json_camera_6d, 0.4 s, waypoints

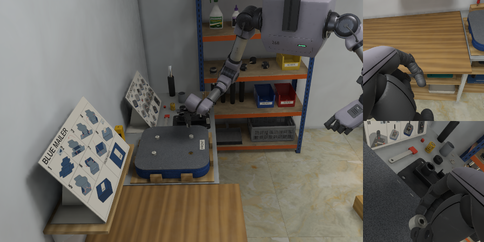R 41 16 1860, 8 85 53, -18 -51 84, 16, tips 15 31 124, 22 63 125, 5 61 125, -12 43 56, -28 40 51. L 575 23 1181, 8 55 83, 91 -39 17, 20, tips 16 -22 108, 23 -71 110, 5 -43 74, -11 -40 66, -27 -38 60. Base. Camera 1143, -7 -85 -52
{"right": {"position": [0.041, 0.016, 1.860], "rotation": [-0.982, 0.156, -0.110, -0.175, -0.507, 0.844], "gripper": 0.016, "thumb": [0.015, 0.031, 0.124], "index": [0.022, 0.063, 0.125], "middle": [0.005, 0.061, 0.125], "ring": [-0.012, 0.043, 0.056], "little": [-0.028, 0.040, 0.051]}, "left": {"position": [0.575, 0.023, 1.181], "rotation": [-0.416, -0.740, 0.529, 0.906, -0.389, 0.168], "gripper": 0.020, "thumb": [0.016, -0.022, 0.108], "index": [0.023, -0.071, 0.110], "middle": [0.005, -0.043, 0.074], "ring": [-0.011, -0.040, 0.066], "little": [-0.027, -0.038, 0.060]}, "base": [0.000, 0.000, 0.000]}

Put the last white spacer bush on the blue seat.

{"right": {"position": [0.049, 0.100, 1.725], "rotation": [-0.904, 0.278, -0.326, -0.422, -0.450, 0.787], "gripper": 0.001, "thumb": [0.016, 0.042, 0.121], "index": [0.022, 0.058, 0.123], "middle": [0.005, 0.055, 0.123], "ring": [-0.012, 0.042, 0.056], "little": [-0.027, 0.039, 0.051]}, "left": {"position": [0.575, 0.023, 1.181], "rotation": [-0.416, -0.741, 0.528, 0.906, -0.388, 0.168], "gripper": 0.020, "thumb": [0.016, -0.022, 0.108], "index": [0.023, -0.070, 0.109], "middle": [0.005, -0.043, 0.075], "ring": [-0.011, -0.040, 0.066], "little": [-0.027, -0.037, 0.059]}, "base": [0.000, 0.000, 0.000]}
